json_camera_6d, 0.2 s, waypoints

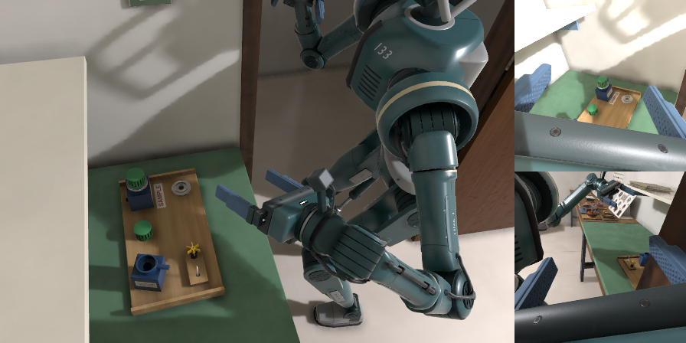R 97 -388 1041, -1 81 -59, -92 -24 -31, 110. L -13 22 715, -72 -43 54, 66 -20 72, 110. Base. Camera 918, 5 -65 -76
{"right": {"position": [0.097, -0.388, 1.041], "rotation": [0.396, -0.539, -0.743, -0.918, -0.243, -0.313], "gripper": 0.110}, "left": {"position": [-0.013, 0.022, 0.715], "rotation": [0.202, -0.879, -0.431, 0.660, -0.203, 0.723], "gripper": 0.110}, "base": [0.000, 0.000, 0.000]}

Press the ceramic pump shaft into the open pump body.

{"right": {"position": [0.097, -0.388, 1.041], "rotation": [0.396, -0.540, -0.743, -0.918, -0.243, -0.313], "gripper": 0.110}, "left": {"position": [-0.022, 0.022, 0.727], "rotation": [0.298, -0.921, -0.250, 0.622, -0.011, 0.783], "gripper": 0.110}, "base": [0.000, 0.000, 0.000]}
